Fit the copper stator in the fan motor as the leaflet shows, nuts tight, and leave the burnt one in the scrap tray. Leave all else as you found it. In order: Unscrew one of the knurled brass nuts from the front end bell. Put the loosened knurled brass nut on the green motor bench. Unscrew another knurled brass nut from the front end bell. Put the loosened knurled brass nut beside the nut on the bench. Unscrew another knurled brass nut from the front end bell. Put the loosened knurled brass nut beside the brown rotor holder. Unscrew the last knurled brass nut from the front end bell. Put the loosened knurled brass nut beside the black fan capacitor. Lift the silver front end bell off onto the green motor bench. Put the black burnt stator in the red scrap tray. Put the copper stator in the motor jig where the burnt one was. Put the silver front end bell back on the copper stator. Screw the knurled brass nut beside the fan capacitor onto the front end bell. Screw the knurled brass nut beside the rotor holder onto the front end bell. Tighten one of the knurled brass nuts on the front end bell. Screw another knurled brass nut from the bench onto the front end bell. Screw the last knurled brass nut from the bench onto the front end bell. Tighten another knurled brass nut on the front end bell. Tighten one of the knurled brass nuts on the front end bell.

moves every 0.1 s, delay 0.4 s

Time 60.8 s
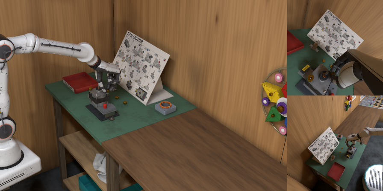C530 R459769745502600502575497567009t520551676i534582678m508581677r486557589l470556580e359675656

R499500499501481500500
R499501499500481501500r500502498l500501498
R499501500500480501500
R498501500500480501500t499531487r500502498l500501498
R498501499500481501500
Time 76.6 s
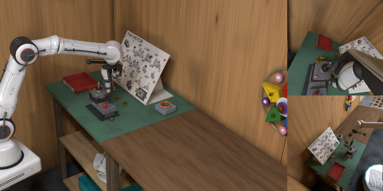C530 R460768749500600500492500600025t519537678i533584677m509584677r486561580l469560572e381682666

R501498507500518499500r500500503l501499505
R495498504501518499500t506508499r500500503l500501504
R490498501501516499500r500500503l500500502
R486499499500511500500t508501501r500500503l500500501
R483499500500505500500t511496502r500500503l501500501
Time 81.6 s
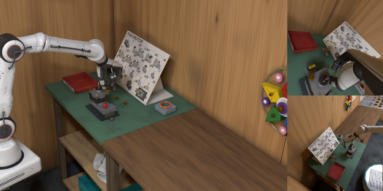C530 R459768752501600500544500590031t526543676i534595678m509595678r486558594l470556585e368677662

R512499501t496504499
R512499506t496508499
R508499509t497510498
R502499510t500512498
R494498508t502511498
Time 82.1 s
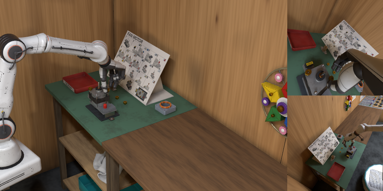C530 R463768749500600500545500590045t524528678i534595678m509595678r486558594l470556585e370678662

R488498506t504510499
R485499504t507507500
R483499503t510503501
R482500499t513498502
R481499495t517493502
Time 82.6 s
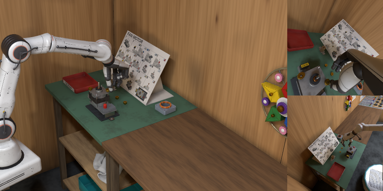C530 R467768753500600499544500590037t515537676i534595678m509595678r486558594l470556585e373679665

R484499492t519486504
R493500489t512479505
R504500491t502486503
R509501494t498491501
R509500497t495497500
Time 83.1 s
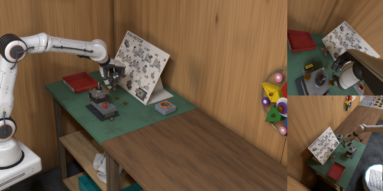C530 R461768753501600500544499590018t519556672i534595678m509595678r486558594l470556585e369678663

Rt493502499
R501499499t492505499
Rt491507499
Rt492508499
R503498500t493510499
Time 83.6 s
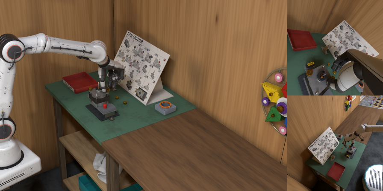C530 R461768750500600500544500590041t529532677i534595678m509595678r486558594l470556585e369677662

R507498500t495511498
R511499501t496512498
R512499505t498513497
R509499508t502512498
R504499510t504509498
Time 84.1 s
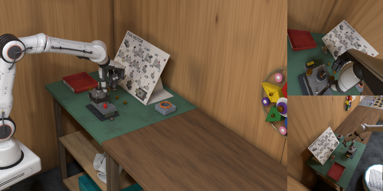C530 R462768749500600500545500589042t521531678i534595678m509595678r486558594l470556585e369677662

R497499508t504504499
R491498505t503496501
R487499503t503493502
R485499502t505490503
R484500499t507487503
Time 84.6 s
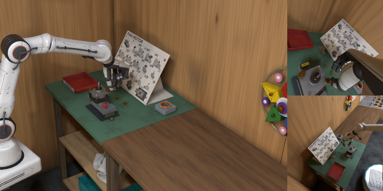C530 R467768752500600500544500590029t518545675i534595678m509595678r486558594l470556585e374679665

R484501494t507483504
R487502489t505480504
R494502487t502477504
R502499490
R508500493t499496500
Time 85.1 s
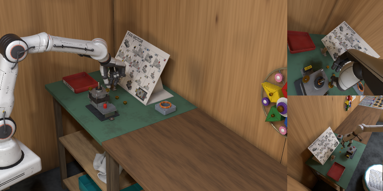C530 R462767755501600500544500590023t520550674i534595678m509595678r486558594l470556585e370678664

R511500495t497506499
R512499497t497509499
R511499500t498508499
R512499504t499509499
R510499508t500511499
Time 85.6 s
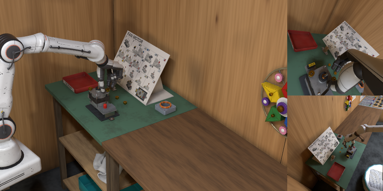C530 R460768750500600500544500590046t525528678i534595678m509595678r486558594l470556585e368677661

R503499510t502510499
R496499509t503507499
R490499506t504503500
R486499503t504499500
R484499501t505495501
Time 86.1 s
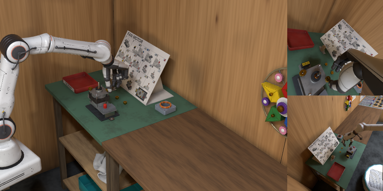C530 R467768751500600500544500590038t519536677i534595678m509595678r486558594l470556585e373679664

R485500499t505490502
R486502494t503487503
R489501490t500485503
R495500489t497489502
R501499491t497493501
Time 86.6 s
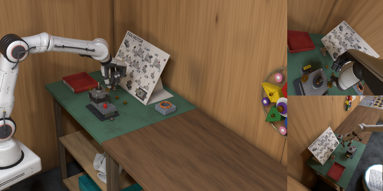C530 R463767754501600500544500590024t521550674i534595678m509595678r486558594l470556585e371678664

R507499493t497498500
R512499495t498503499
R513500497t498505499
R512499500t499507499
R511499505t499510499
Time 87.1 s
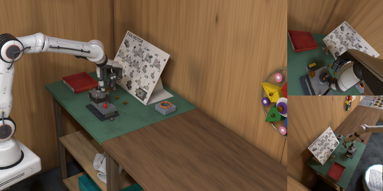C530 R459768751500600500544500590040t523534677i534595678m509595678r486558594l470556585e367677661

R509500509t501510499
R503500510t503509499
R496499508t504505499
R490498506
R486499503t504499500
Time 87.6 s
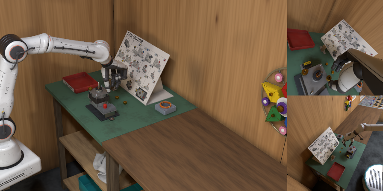C530 R466768750500600500544500590040t518534677i534595678m509595678r486558594l470556585e372678663

R484500502t505495501
R484500499t505490503
R486502494t504486503
R489501490t500485503
R495500489t497489502
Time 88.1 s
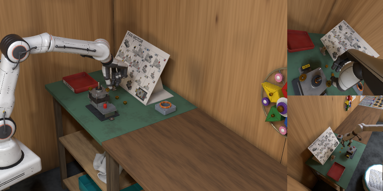C530 R465768754501600500544500590025t519549674i534595678m509595678r486558594l470556585e372679664

R501499491t497493501
R508499493t498498500
R509499493t498503499
R501499486502500499500t499505499
R494499482503500498500t498507499
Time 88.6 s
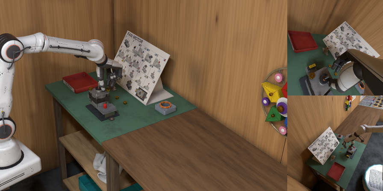C530 R459768751501600500544500590038t524535677i534595678m509595678r486558594l470556585e367677661

R494499488
R497500497501500500500t500501500
hold
R500499499
Rt500503500i500496500m500496500
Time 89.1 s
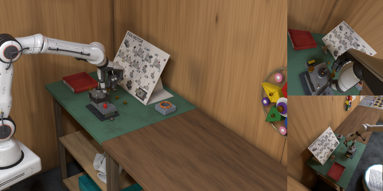C530 R460768746502600502544497590037t522537677i534595678m509595678r486558594l470556585e365676659

Rt500505500i500495500m500494500
Ri500495500
Rt500504500i500495500m500494500
Rt500504500i500495500m500494500
Rt500504500i500495500m500494500
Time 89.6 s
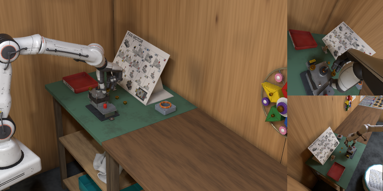C530 R459768745502600503544496590032t521540677i534592678m509593678r486558594l470556585e365676658

Rt500504500i500495500m500494500
Rt500504500i500494500m500494500
Rt500504500i500499500m500499499
Rt500502499i500498499m500497498
Rt501510497i499494498m500494497r500500498l500500498
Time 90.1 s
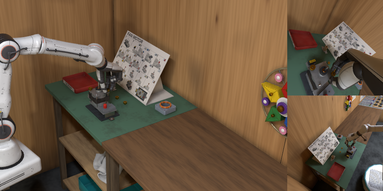C530 R459768745502600503544496590017t522546677i534585678m509584678r486558594l470556585e365676658

Rt501517494i498489496m500489495r500500496l500500496
Rt502521493i497488496m499488495r500500496l501500496
R499496499r500500496l501501496
R500494500i498489496r500500496l501501496
Rr500500496
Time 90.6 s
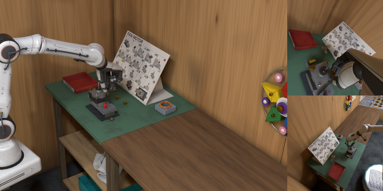C530 R460768745502600503544496590012t522549676i534582678m509582678r486558592l470556584e365676658

Rt503514496i499492497m500493497r500501496l500501497
R499499499r499501496l500501497
Rr499501496l500501497
Rr499501496l500501497
hold
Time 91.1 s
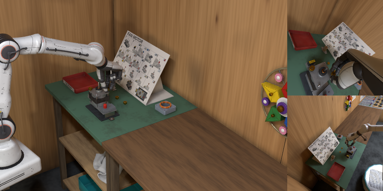C530 R460767745502600503544496589009t521550676i534581678m508580677r486557586l470557577e365676658

R500496499r500502498l500501498
R500491499
R500484501
R500479503500501500500
R501484515500504500500
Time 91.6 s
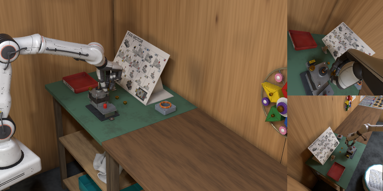C530 R460767745502600503544496590009t521550676i535581678m508580678r486559580l469559573e364676658

R504494531500508500500
R506508543500511500500t503516495i497491497r499501499
R507517548500512500500t504518494i497490497m500492497
R507522548500513499500t504521493i497489496m500491496
R507523549501513499500r500501500
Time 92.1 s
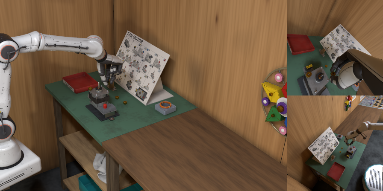C530 R460759750502600503548496587009t521550676i535581678m508580678r486560580l469559572e364676658

R506528543502511499500i497488496
R505537535501509499500
R502544522501506499500
R500545509
R500538500
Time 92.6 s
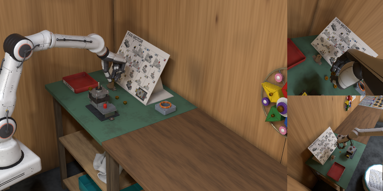C530 R465769775501600502567498574009t521550676i534581678m509580678r485561579l469559572e374681673

R500528499
R500519498
R500512499t503516495i498490496m500493497
R500505499t503513496i498491497m500494498
hold
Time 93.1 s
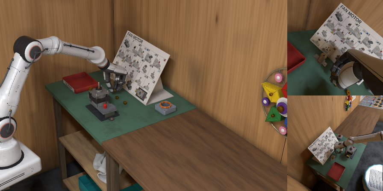C530 R466791784502600502572497569009t521551676i533582678m509580678r486561579l469559572e381688684

Rt503514496
Rm499493497
Rt502512496i498491497m499494497
R500500499t501506499i499496499m500498499
Rt501500500i500501500m501501500
